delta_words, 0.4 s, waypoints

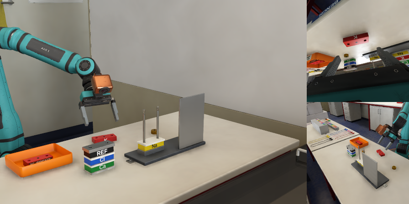R -197 443 1431, 29 77 -57, 89 0 45, 110. Camera 521, 0 25 97, 100 0 0

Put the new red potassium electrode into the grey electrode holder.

R right 10 down 52 near 17 tipaway 0 close 4
